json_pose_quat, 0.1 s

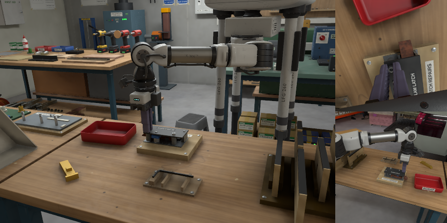R 818 -135 64, 0 1 -100, -99 -15 0, 8. Base. Camera 1494 338 404, -81 -48 -33, -50 87 -4
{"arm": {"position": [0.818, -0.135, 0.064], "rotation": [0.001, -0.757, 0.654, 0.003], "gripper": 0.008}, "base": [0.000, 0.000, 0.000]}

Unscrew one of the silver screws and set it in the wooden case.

{"arm": {"position": [0.818, -0.135, 0.065], "rotation": [0.006, -0.909, 0.416, 0.001], "gripper": 0.005}}
